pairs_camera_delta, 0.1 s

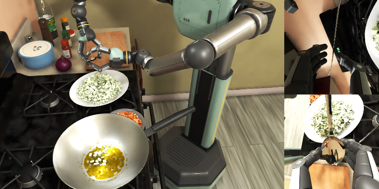R -249 -187 1293, 27 95 13, -96 28 -5, 49, tips 0 -33 144, 23 29 146, 0 33 146, -23 29 145. L -229 -156 1127, -100 5 -8, 2 96 29, 24, tips 0 21 145, 23 -20 147, 0 -20 147, -23 -19 147. Camera 840, -1 -75 -66

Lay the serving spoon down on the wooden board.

R: position x=+0 y=+0 z=+0 rotation rx=-0.1 ry=+0.0 rz=+0.0 grip=-15 thumb thumb_x=+0 thumb_y=+26 thumb_z=-7 index index_x=+0 index_y=-13 index_z=-3 middle middle_x=+0 middle_y=-19 middle_z=-4 ring ring_x=+0 ring_y=-11 ring_z=-2 | L: grip=+1 thumb thumb_x=+0 thumb_y=+1 thumb_z=-1 index index_x=+0 index_y=+1 index_z=+0 middle middle_x=+0 middle_y=+0 middle_z=+0 ring ring_x=+0 ring_y=+0 ring_z=+0
